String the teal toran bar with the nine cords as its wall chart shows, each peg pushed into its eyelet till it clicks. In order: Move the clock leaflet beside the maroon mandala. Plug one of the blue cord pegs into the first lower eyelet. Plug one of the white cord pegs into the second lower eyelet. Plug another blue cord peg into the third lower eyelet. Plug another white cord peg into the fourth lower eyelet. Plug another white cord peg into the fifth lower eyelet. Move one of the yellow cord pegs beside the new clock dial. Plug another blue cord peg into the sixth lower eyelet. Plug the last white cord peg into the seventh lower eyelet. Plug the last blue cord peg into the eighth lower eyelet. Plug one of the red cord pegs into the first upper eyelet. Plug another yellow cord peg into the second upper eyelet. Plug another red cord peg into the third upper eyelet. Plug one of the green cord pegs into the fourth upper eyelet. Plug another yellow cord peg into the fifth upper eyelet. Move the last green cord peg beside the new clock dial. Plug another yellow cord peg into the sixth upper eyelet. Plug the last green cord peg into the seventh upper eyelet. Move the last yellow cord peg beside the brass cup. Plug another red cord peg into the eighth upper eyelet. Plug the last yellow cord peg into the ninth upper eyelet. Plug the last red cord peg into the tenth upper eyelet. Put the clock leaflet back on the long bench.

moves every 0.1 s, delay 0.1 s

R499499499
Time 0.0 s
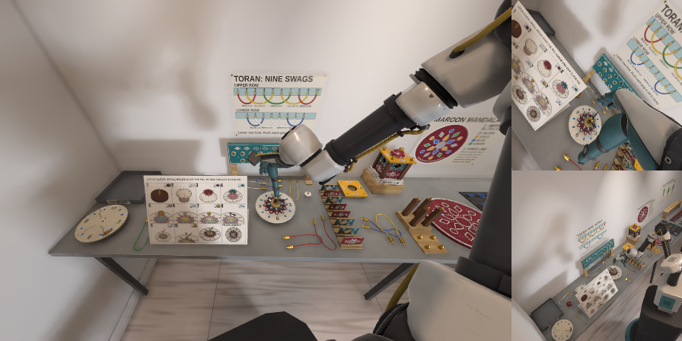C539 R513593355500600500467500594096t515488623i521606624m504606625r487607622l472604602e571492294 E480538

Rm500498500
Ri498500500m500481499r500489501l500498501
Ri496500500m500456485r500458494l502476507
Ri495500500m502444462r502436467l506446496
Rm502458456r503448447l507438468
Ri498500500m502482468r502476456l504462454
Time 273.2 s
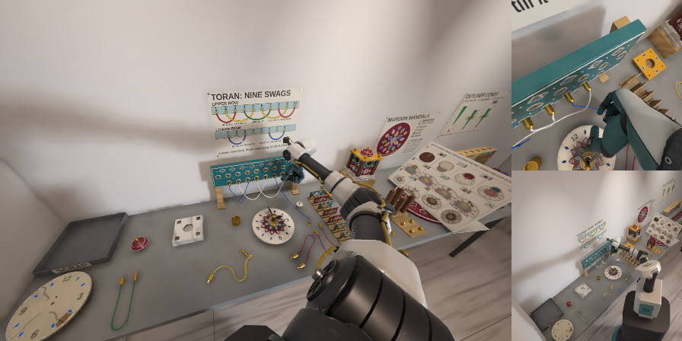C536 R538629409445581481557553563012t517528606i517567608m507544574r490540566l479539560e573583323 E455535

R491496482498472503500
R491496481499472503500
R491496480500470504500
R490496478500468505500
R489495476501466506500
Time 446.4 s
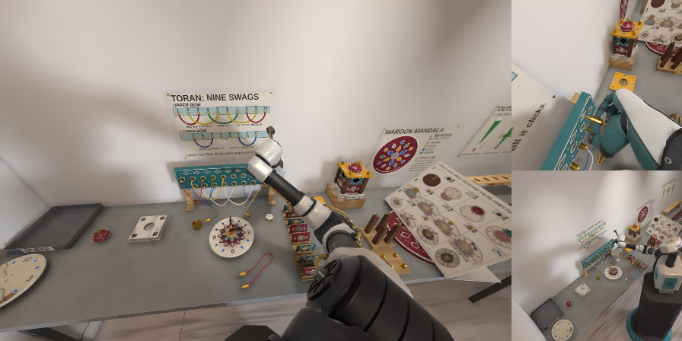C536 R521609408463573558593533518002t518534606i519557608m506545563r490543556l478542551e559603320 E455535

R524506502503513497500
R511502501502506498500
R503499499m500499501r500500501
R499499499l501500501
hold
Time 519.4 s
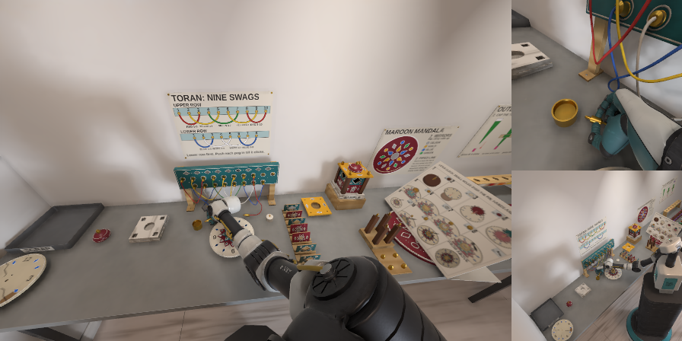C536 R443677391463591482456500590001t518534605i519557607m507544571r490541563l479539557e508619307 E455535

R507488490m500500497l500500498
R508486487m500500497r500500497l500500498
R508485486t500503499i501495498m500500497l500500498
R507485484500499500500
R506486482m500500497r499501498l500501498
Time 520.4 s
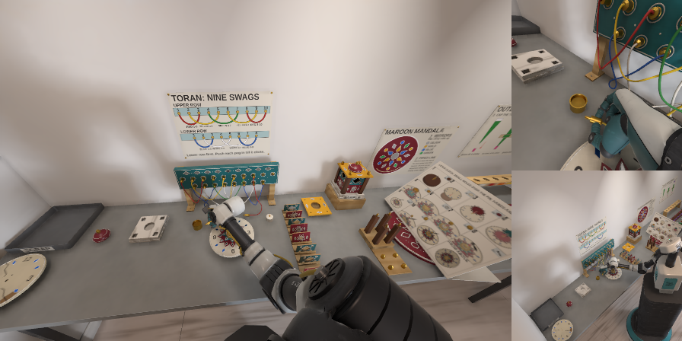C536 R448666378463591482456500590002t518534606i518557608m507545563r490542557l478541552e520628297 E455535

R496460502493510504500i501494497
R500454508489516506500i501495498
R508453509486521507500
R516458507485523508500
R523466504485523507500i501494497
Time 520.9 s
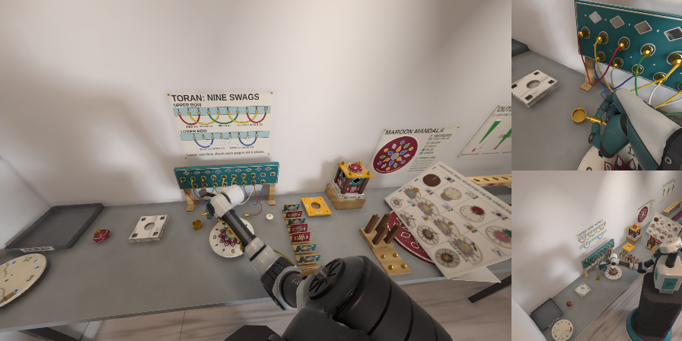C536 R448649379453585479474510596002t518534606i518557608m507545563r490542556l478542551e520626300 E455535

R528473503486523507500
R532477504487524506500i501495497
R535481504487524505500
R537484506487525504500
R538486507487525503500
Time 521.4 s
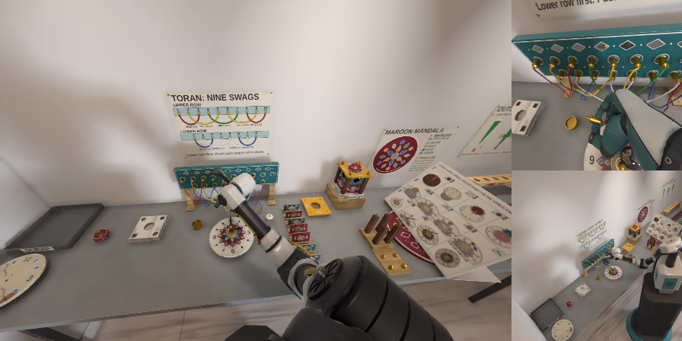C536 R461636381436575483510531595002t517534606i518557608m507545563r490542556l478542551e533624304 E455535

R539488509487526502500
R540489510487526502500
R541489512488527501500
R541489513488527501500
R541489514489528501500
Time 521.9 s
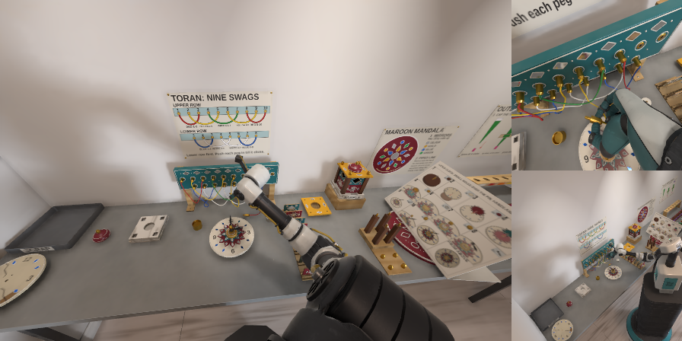C536 R480631386428569497545550574002t517534606i518557608m507545563r490542556l478542551e551616310 E455535

R541490515489529501500
R542490516490530501500i501494497
R542490516490531501500i501495498
R540490516491530501500i501494497
R536490517493528502500i501495498m500500499
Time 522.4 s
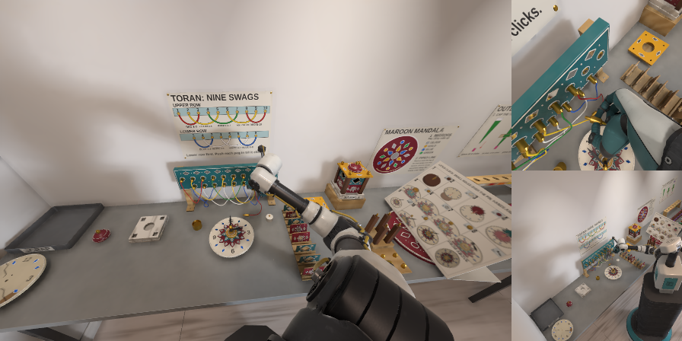C536 R500627395430569520571561536002t517534606i518557608m507545563r490542556l478542551e565602316 E455535

R528492519495522501500
R517494521497514501500m499500500
R506497518498507500500i501495497m500500501
hold
hold
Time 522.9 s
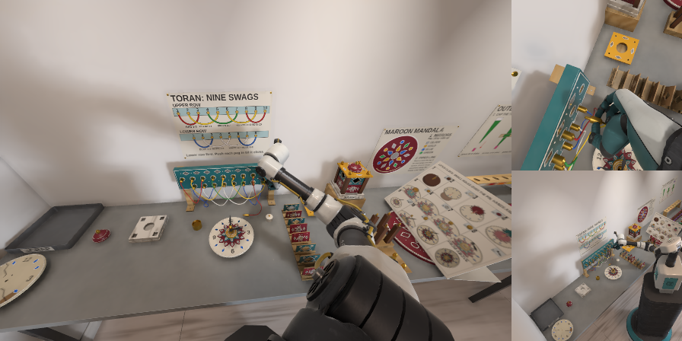C536 R512624404438570535576565507002t517534606i518557609m506545563r490542556l478542551e565597321 E455535

hold
hold
hold
hold
hold
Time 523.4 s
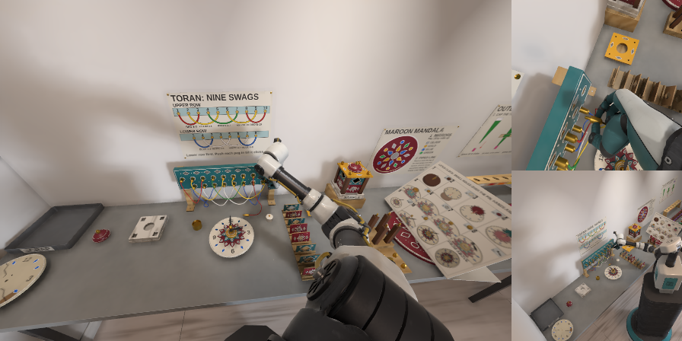C536 R512624405438570535576564506002t517534606i519557608m507545564r490542556l478542551e564598321 E455535

hold
hold
hold
hold
hold
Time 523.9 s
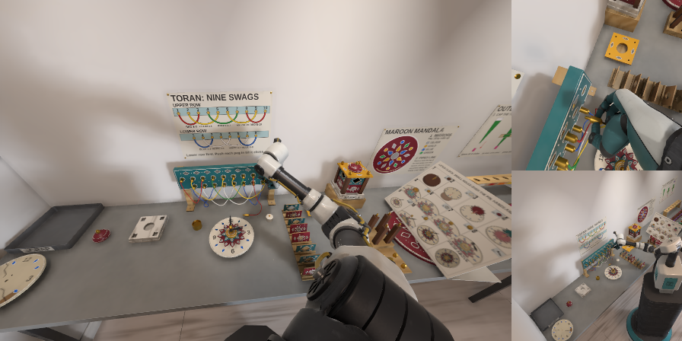C536 R512624405438570535576564506002t517534606i519557608m507545564r490542556l478542551e564598321 E455535

R500498500
R499498504500503500500
R498498507499506500500
R497498508498507500500
R497498508499505500500
R498499506
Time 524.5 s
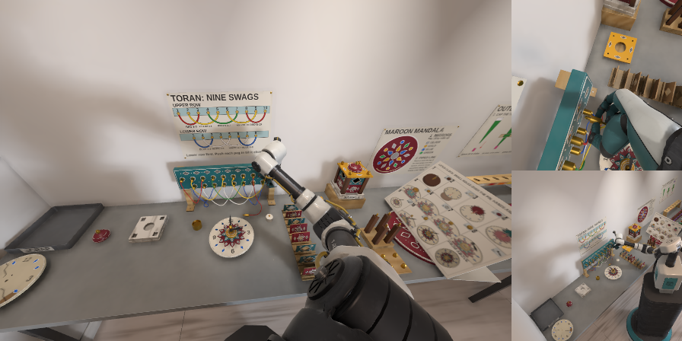C536 R511624408440571538576564500002t517534606i519557608m507545564r490542556l478542551e558601322 E455535

R499499505500501500500
R499498504
R499498504
R499498505
R499498505
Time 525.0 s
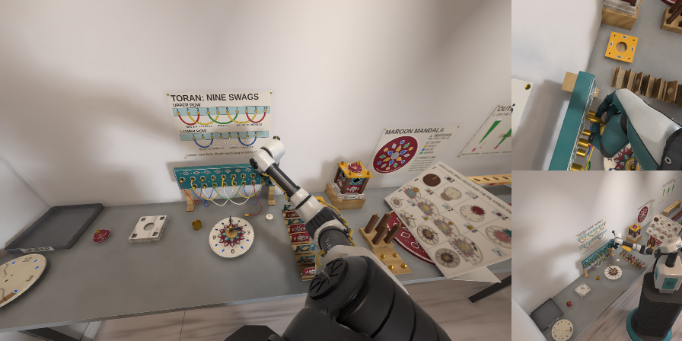C536 R511624411441571539576565499002t517534606i519557608m507545564r490542556l478542551e553602323 E455535

hold
Ri501494497
R499498500t501505498i501493496m500500499
Rt501506498i502492496
Rt501507497i502491495
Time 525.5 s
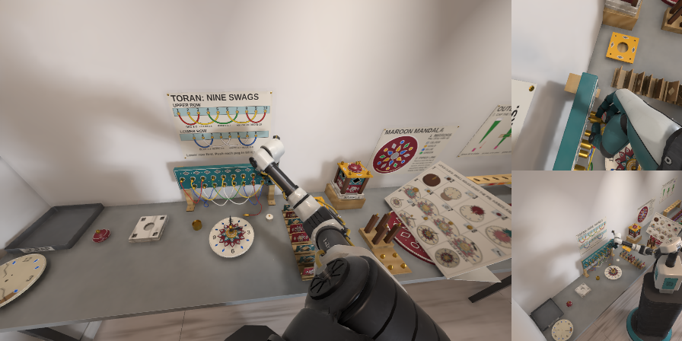C536 R511624412441571539576565499002t517534606i518557608m507545563r490542556l478542551e551602324 E455535

Rt501504499i501495498
R500498499t500500499i499500500m500500501
R500498498t500497501i499502500
Rt500497501i499503500
R500498494t500498500
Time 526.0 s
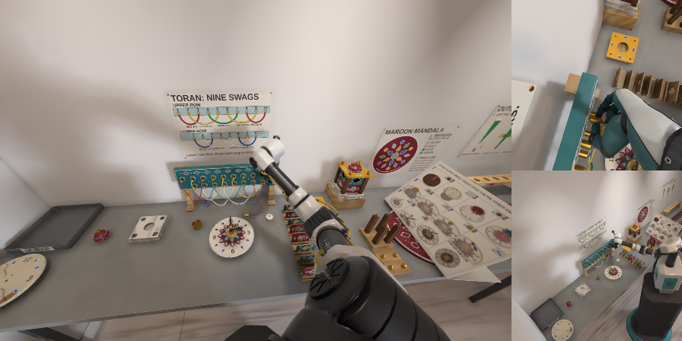C536 R511624412441571539576565499004t517533606i518559608m507545564r490542556l478542551e551602324 E455535

R500499489i500501500
R500499484t500501499i500502499m500500501r500500501l500500501
R499501484t500501500m500499505r500499502l501498503
R499500487i500501500m500500506r500498506l501497504
R499500493m500500506r500499504l500499504
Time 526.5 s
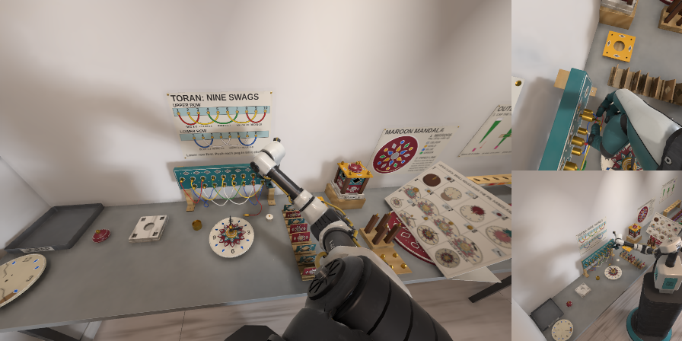C536 R511625407441571539576564499006t517532606i518562607m507544567r490542558l478541553e556602322 E455535

Rm500500505l500500503
Rm500499504r500500502l500500503
Rm500499503
Rt500505500i500495500r500499504l501499503
hold
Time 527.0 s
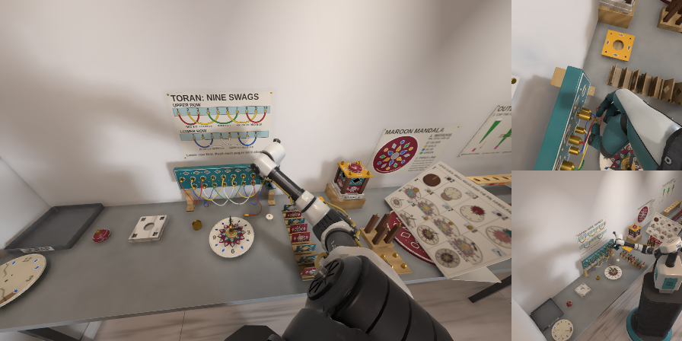C536 R511625406441571539576565499005t517532606i518562608m507543573r490541563l478539558e558602321 E455535

Ri501495500
Ri501494499r500500501
hold
Rt500501500i500495499
Rt500502500i500496500
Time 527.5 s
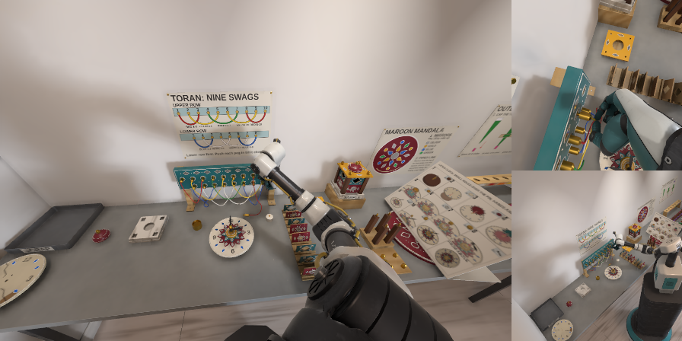C536 R511625406441571539576565499000t517537606i519553608m507543574r490540566l479539560e558602321 E455535

Ri500496500
Rt501504500i501496499
Rt501505499i501496498
hold
Rt501504497
Rt501508495i501492495m500500498r500501498l500500498
Rt501512492i502488491m500500497r500500497
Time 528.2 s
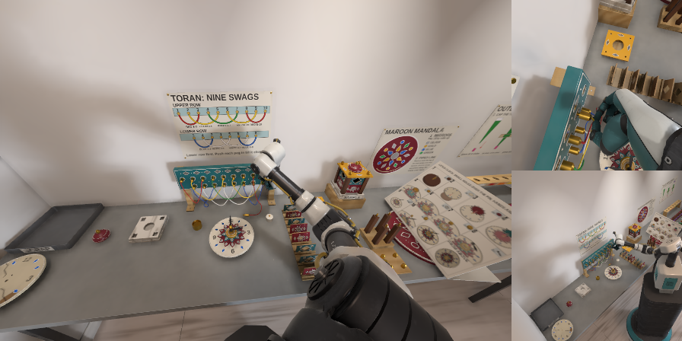C536 R511625406441571539576565499000t517539607i519551609m507543574r490540566l479539560e558602321 E455535

Rt502513492m500500497l501500497
Rm500500497r500500497
R500498500m500500497r500500497l501501497
R499497503m500500497
R499497506m500500497r500500497l500500498
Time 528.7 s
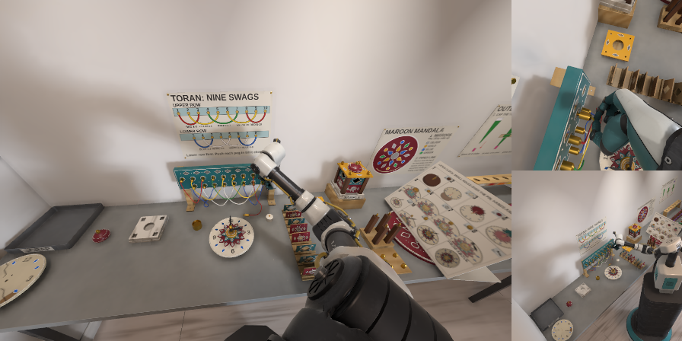C536 R511625406441571539576565499000t518539607i520551608m507543569r490540562l479539556e558602321 E455535

R498497509m500500497l500500498
R499497510m500500497r500501497l500500498
R498497509m500500497l500501498
R499498507m500501498
Rm500501498r499501499l500501499
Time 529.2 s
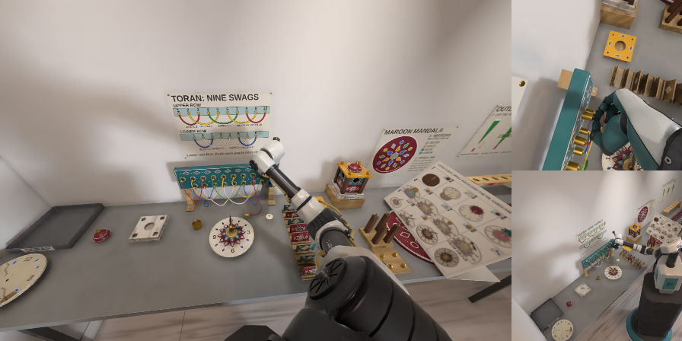C535 R511624410441571539576565499000t517539607i520551608m507544565r490541558l479540553e553602324 E455535

Rm500501499r499501499l500501499
hold
Rr500501499l500501499
hold
Rr500501499
R500498503t502511493i502490493r500501500
R499498500t501502497i500500497m500499505r500498502l500499501
R499498498t500493499i498511499m500501507r500498505l500499504
R500499497t500489501i498514500m500499506r500498509l501498505
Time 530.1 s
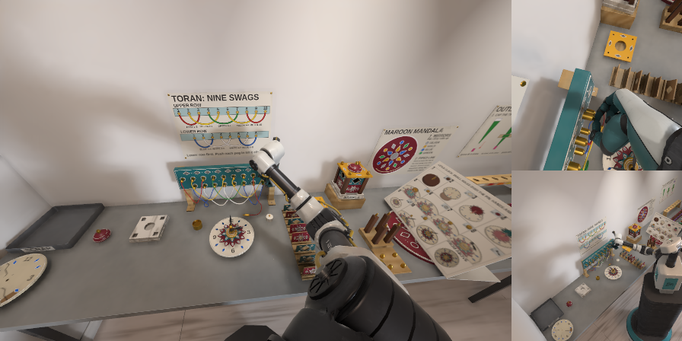C535 R511625410441570539576565499000t517539607i519551608m507544564r490542556l478542551e554602323 E455535

R504495494500499500500t500488503i498514501m500500502
R509490489501498499500t500494501i499507501m500498504
R510488483502495497500i500502500m499500505r500500502l500500502
R507494480502490495500
R501504479502484493500i500499500l500500502
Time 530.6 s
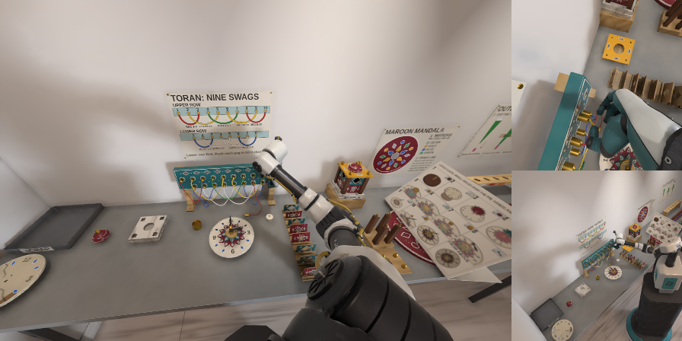C536 R513623406441571539577563502012t517528607i517567608m507543572r490540565l479540556e562599321 E455535

R496513480503478491500l500500502
R492520481504474490500
R489525482506470490500
R487528483507469490500l501499501
R487530483508468491500
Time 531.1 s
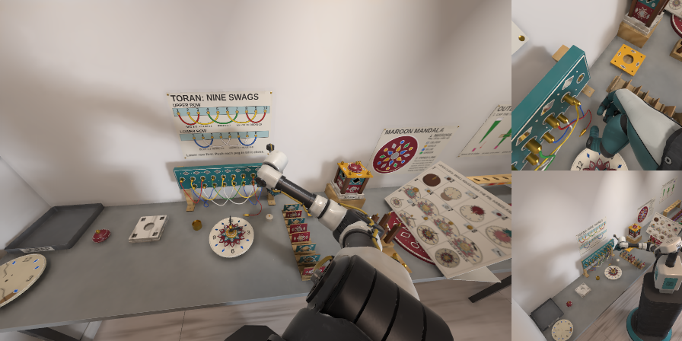C536 R511630397441578522579551533012t518528607i517566608m506544574r490540566l478540559e570598316 E455535

R487530484508469492500
R488530485509470493500
R488528486509471494500
R488527488510472494500
R488525490510473494500
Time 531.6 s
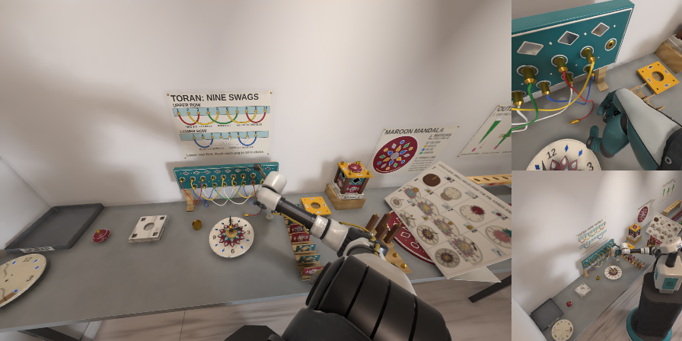C536 R506645389445584503557534575012t518528607i517566608m506544574r490540566l479539560e571607308 E455535

R488525492511473495500
R489524494512473495500
R489523497513474495500
R489522501513476495500
R489522505512479496500
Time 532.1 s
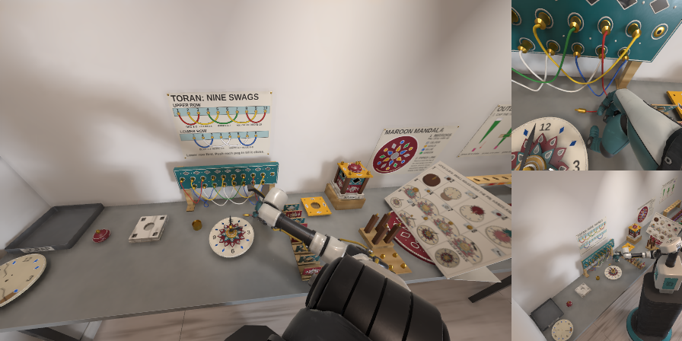C536 R501657386454589496520515597012t518528607i517566608m506544574r490540566l479539560e569614300 E455535

R489519510510484497500
R489516514507490498500
R489513516504495499500
R489511516
R491507512
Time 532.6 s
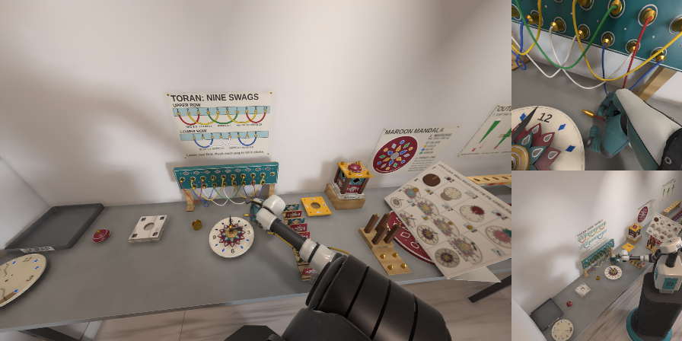C536 R496666391459591498497501600012t518528607i517566608m506544574r490540566l479539560e560620298 E455535

hold
hold
hold
R498505503500501500500
R496512507500502500500
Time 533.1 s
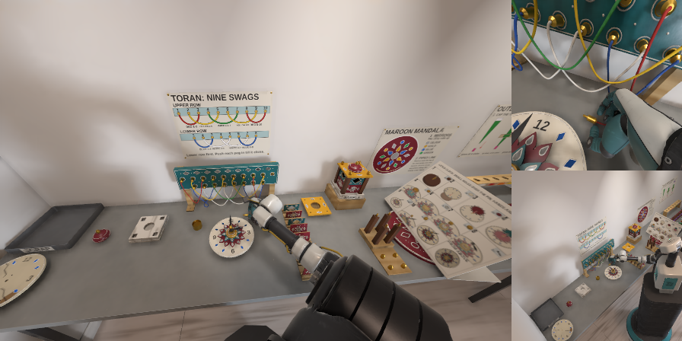C536 R494669394459591499497500600012t518528607i517566608m506544574r490540566l479539560e555622300 E455535

R495515508501503500500
R496513505
R496510502
R497507500
R498506499
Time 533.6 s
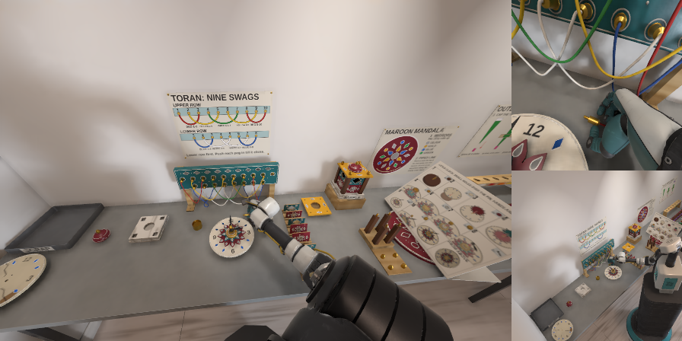C536 R493675397459591500499499600012t518528607i517566608m506544574r490540566l479539560e549624300 E455535

R499503500
R499501500
hold
hold
Rt500505500i501495500
hold
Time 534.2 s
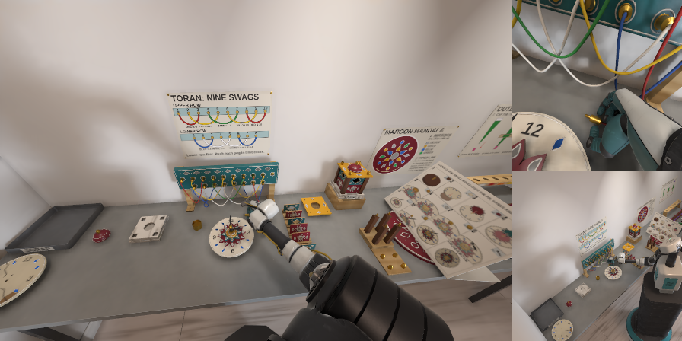C536 R492677398459591500500499600012t518528607i517566608m506544574r490540566l479539560e547624300 E455535

Ri501495500
Ri500494500
Ri500495500
Rt499498500i500494500
Rt500499499i501498499
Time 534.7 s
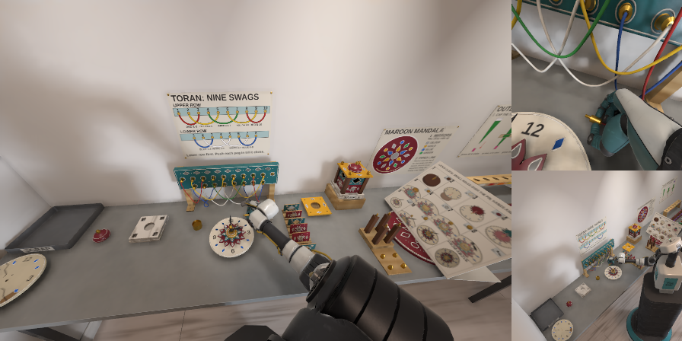C536 R492677398459591500500499600004t518532607i518559609m506544574r490540566l479539560e547624300 E455535

Rt500504498i501496497m500500498r500501498l500501498
Rt501509496i501494495m500500497r500500497l500500497
Ri501492496l501500497
R501495497t500504499i501495498m500500497r500500497l501500497
R503488493t500502499i501496499m500500497r500500497
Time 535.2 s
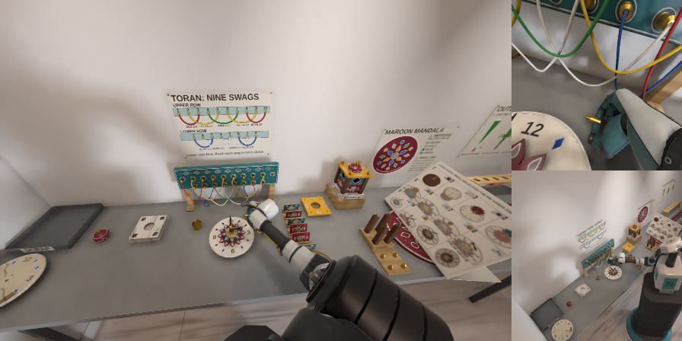C536 R492677398459591500500499600001t518534605i519557607m506544572r490540564l479539557e547625300 E455535

R506483488m500500497l500500498
R507481486m500500497r500500497l500500498
R507483484m500500497l500500498
R506484484
R507485483499501500500m500500497r500501498l500501498
